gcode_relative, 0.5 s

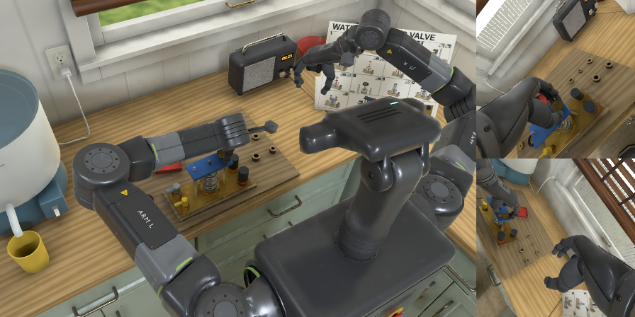R 458 -292 302, 0 -1 -100, 85 52 0, 52, tips 15 13 124, 24 80 125, 6 81 125, -10 40 66, -22 39 60. L 468 -36 149, 0 0 -100, -97 23 0, 19, tips 14 -30 124, 23 -64 125, 5 -65 125, -10 -40 63, -21 -39 57. Base. Camera -178 337 994, 55 -36 -75, -50 -87 5

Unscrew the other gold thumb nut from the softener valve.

T2 G91 G1 X0.5 Y-0.3 Z0.6 A-0.6 B-0.1 C59.7 S4.4
T2 M100 (thumb) 0.8 -1.2 0.1
T2 M100 (index) 0.4 1.6 0.3
T2 M100 (middle) 0.0 1.4 0.6
T2 M100 (ring) 0.2 -1.0 -3.9
T2 M100 (little) -0.5 -0.3 -2.5
